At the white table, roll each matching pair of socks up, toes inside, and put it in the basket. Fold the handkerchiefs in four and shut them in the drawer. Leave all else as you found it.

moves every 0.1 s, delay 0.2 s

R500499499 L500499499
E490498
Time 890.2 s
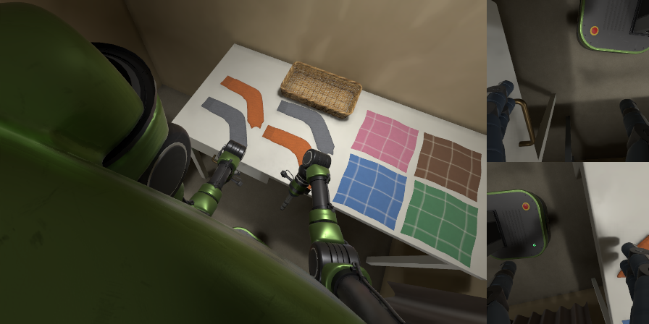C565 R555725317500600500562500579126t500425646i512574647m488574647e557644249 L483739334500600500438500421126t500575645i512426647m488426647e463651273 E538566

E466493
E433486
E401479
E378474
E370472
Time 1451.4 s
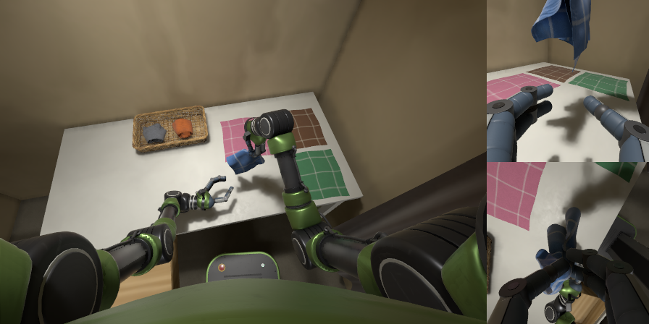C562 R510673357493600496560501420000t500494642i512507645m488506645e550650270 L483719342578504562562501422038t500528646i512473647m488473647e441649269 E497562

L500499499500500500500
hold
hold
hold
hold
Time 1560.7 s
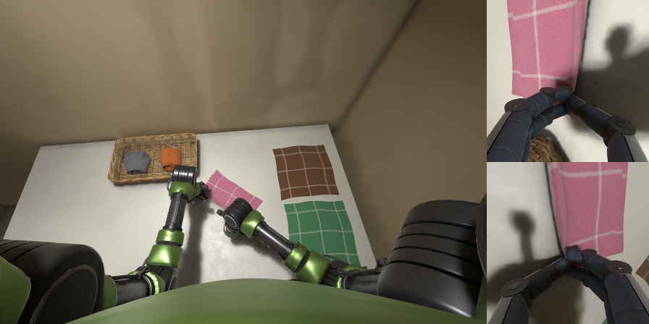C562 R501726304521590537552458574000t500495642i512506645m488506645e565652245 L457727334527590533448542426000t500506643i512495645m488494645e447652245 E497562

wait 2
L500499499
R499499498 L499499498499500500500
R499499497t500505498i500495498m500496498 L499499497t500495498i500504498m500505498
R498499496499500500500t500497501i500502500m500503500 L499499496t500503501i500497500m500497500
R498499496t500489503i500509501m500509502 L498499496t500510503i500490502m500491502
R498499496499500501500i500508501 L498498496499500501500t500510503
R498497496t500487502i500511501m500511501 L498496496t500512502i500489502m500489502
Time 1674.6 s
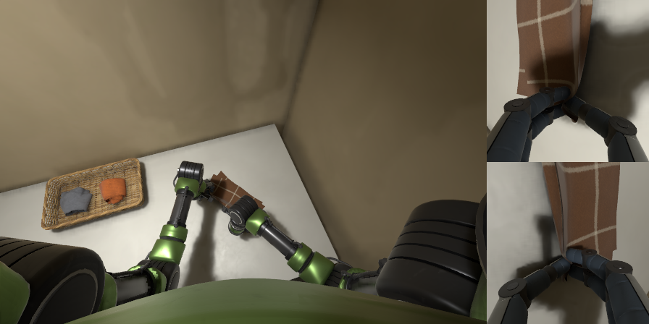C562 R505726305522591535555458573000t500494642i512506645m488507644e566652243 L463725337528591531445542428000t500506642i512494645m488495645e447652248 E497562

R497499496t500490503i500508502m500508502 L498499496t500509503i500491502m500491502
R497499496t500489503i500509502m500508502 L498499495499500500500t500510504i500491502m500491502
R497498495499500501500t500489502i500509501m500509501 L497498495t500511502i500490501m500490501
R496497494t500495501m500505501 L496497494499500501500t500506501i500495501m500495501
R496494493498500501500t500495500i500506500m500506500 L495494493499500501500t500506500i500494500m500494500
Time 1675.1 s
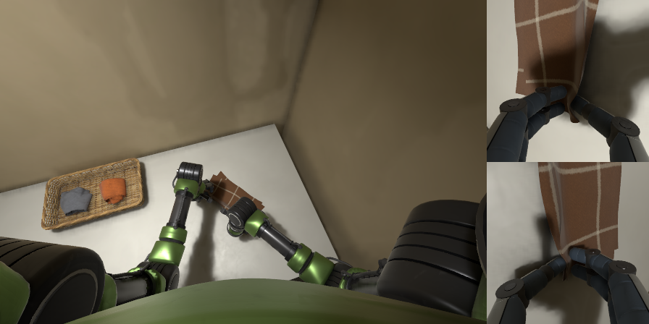C562 R504725304522591535555458573008t500487645i512512646m488512646e566652243 L462725336528591531445542427007t500513645i512488646m488488646e447652247 E497562

R495491492498501501500 L495490492498500502500
R496488493497502502500t500495500i500505500m500505500 L496487494
R498486496497505503500i500503500 L498484499499500502500t500503500i500496500m500497500
R503486502496508503500 L501482507t500503500m500497500
R507486507495512503500t500496500i500504500m500504500 L505481514500499502500
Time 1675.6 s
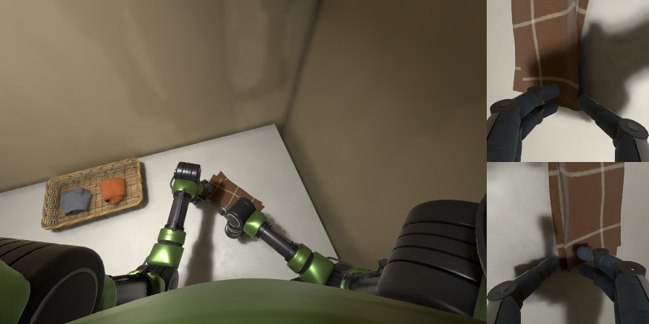C562 R502723301521592532556461573024t500479645i512520647m488520647e567651243 L460722333526592529444539427024t500521646i512480647m488480647e447652245 E497562

R510486512494514503500 L508482520
R511487515494516503500 L509484522501499502500
R512488516495516503500 L510488525
R513489516496517503500 L510494525500500501500
R513490515497516504500 L510500526499500501500
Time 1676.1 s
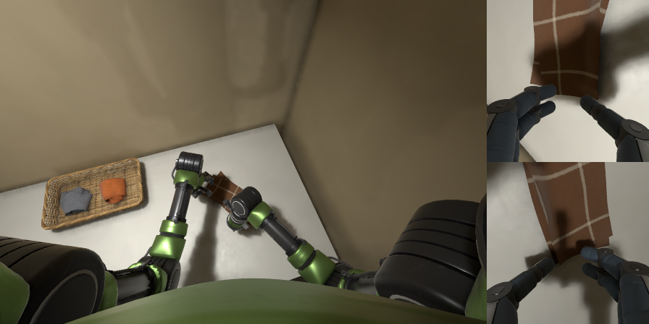C562 R505716305521595521570470564034t500474646i512525647m488525647e565652242 L462715339523593529444537426029t500524646i512477647m488477647e447652251 E497562

R513491516498516504500 L511505526499500501500
R512492516498516504500 L511507526499500501500
R511493516498516504500t500496500i500504500m500504500 L510508525499500501500
R509494513498513503500i500505500m500505500 L508506521
R508495510499510503500t500496500i500504500 L506505516
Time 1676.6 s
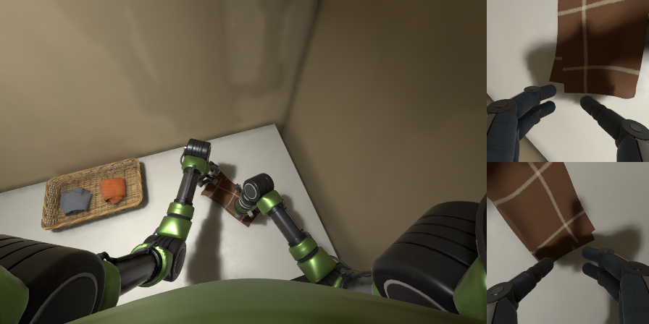C562 R510712312519598511586478546035t500473646i512525647m488525647e563652242 L466715351522593528444536426029t500524646i512477647m488477647e450650264 E497562

R505496506499507502500 L504503510500500501500
L503501505
R501499501
hold
hold
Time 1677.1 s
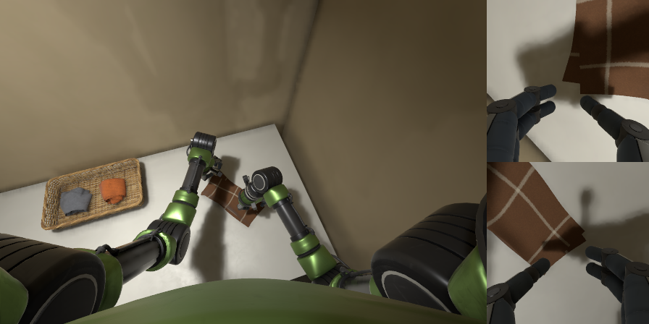C562 R513710316516599505593483532044t500469646i512530647m488530647e561652242 L469717358520594527443534425029t500524646i512477647m488477647e452648272 E497562

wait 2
L500501500
L500503501
L500505502
L500508503
L501510504
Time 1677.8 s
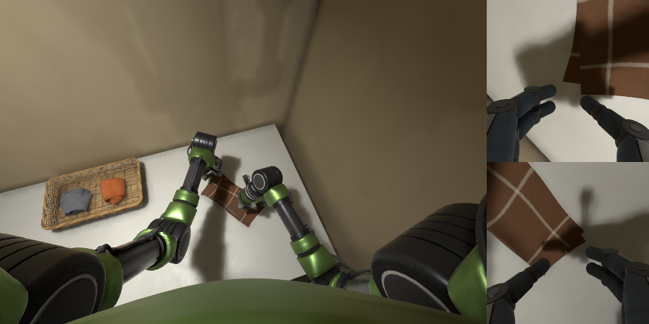C562 R513710317516599505593483532044t500469646i512530647m488530647e561652243 L469718359520594527443534425029t500524646i512477647m488477647e452648273 E497562

L501511503
L501510502
L500509501
L500508500
L500507499
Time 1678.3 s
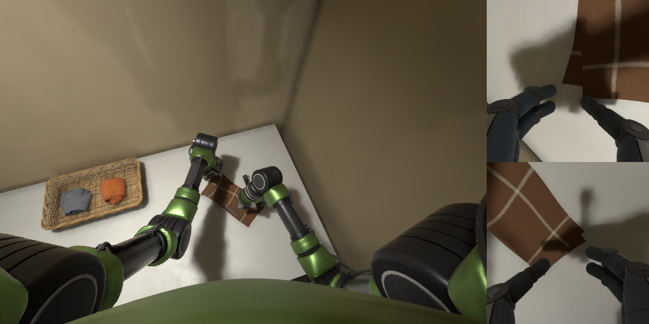C562 R513710316516599505593483532044t500469646i512530647m488530647e561652243 L469722360520594527443534425029t500524646i512477647m488477647e452647275 E497562

L500506499
L500505499
L500504500
hold
hold
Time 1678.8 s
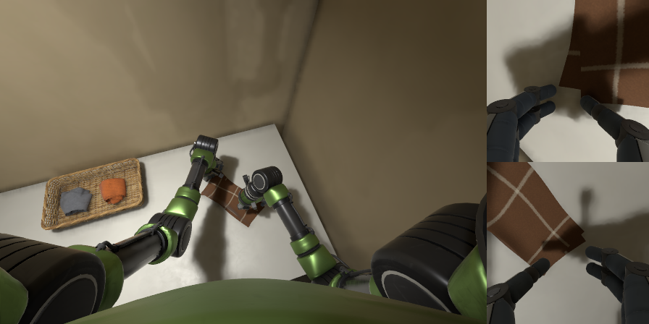C562 R513710316516599505593483532044t500469646i512530647m488530647e561652243 L469726361520594527443534425029t500524646i512477647m488477647e452647276 E497562

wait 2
Lt500502500
hold
L501501500
L502501501t500502501
L503501502t500502501
L504501503t500502501
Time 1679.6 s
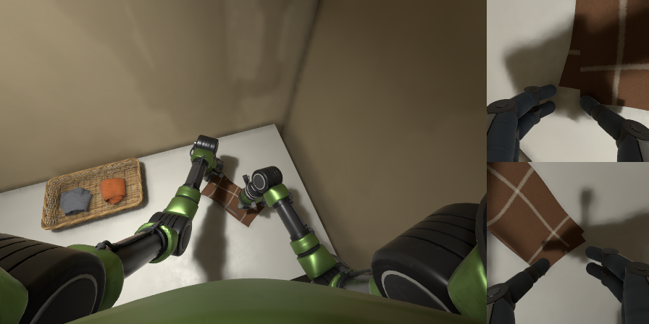C562 R513710317516599505593483532044t500469646i512530647m488530647e561652243 L470726361520594527443534425029t500523645i512477647m488477647e453647277 E497562

L505501504
L506501505
L506501505
L505501505t500503501
L505501504
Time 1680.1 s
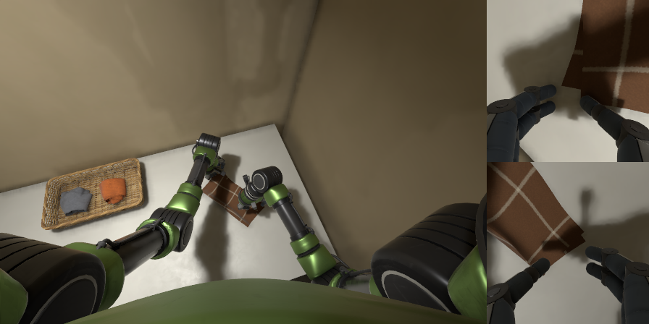C562 R513710317516599505593483532044t500469646i512530647m488530647e561652243 L472726364520594527443534425029t500524645i512477647m488477647e453646279 E497562

L505501504
L504502504
L503502503t500502501
L502502501
hold
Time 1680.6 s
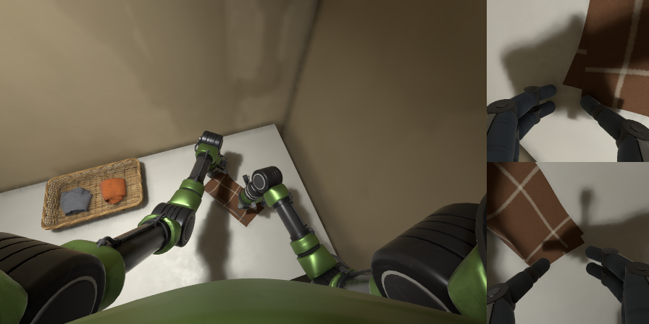C562 R513710317516599505593483532044t500469646i512530647m488530647e561652243 L473726366520594527443534425030t500524645i512477647m488477647e455644282 E497562

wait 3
L501502499500501500500
L501502499500503501500t500503502
L501502498500505502500t500499501i500502500m500502500
L501502497500508503500t500496499i500504499m500504499
L501503497500510504500t500491497i500508498m500508498
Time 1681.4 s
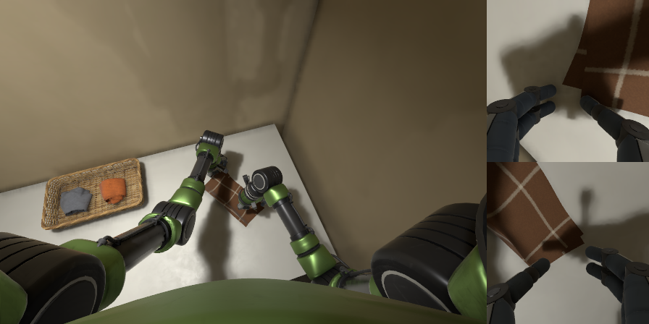C562 R513710317516599505593483532044t500469646i512530647m488530647e561652243 L474726366520594527442533426029t500524645i512477647m488477647e455644283 E497562

L501503497500512505500t500499500i500501500m500501500
L500501497499512505500t500502501
L500500496499512506500t500505502
L500501496499511506500t500500501i500503500m500503500
L500502497498509507500t500499500i500503500m500502500
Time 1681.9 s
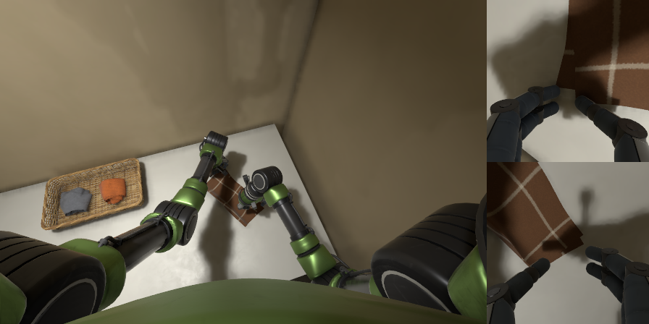C562 R513710316516599505593483532044t500469646i512530647m488530647e561652243 L474727365518596523429529435019t500518644i512481646m488481646e456644283 E497562

L500502497496507507500t500493498i500507498m500507498
L501502498495505509500t500488495i500511496m500511496
L502502499494503509500t500488495i500510496m500511496
L502501501495501509500t500492497i500507498m500507498
L501500500496500507500t500510504i500493503m500493503
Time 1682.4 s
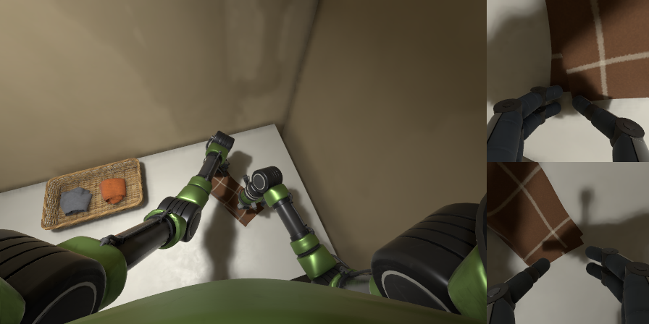C562 R513710317516599505593483532044t500469646i512530647m488530647e561652243 L474728364510598517419518445008t500512643i512487645m488487645e459642286 E497562

L501500499497500505500t500512506
Lt500509505i500494503m500494503
L501500499t500500501i500500501m500501500
L501501500t500492497i500507498m500508498
L502501500t500487494i500511496m500512496
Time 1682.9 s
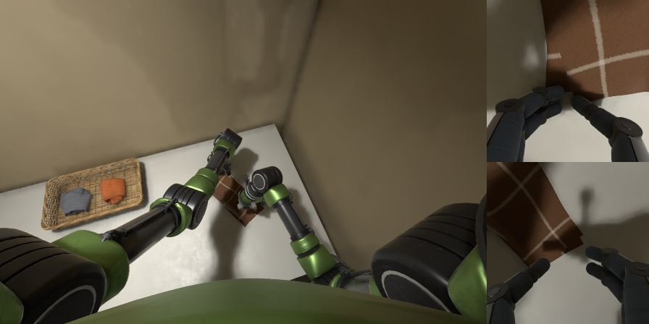C562 R513710316516599505593483532044t500469646i512530647m488530647e561652243 L475728364500599511417506445010t500513644i512486646m488485646e463637293 E497562

L502500501i500510496
L502499501t500492497i500507498m500507498
L502499501i500505499m500505499
L502499500t500506505i500498503m500498503
Lt500505505i500499503m500499503
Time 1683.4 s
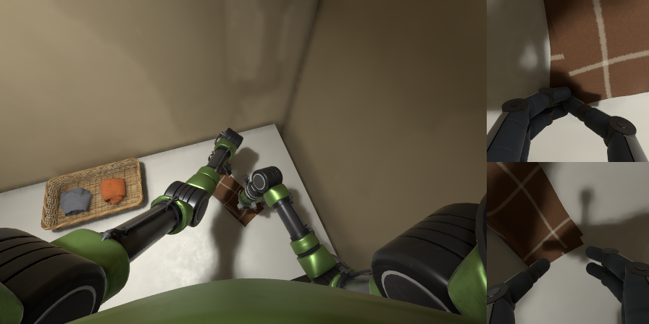C562 R513710316516599505593483532044t500469646i512530647m488530647e561652242 L475728365500599510417506445000t500503640i512495643m488495643e464636294 E497562

Lt500503504i500500503m500500502
Lt500499502i500501502m500503501
Lt500497501i500502501m500505500
Lt500496500i500504501m500505500
Li500502500m500503499
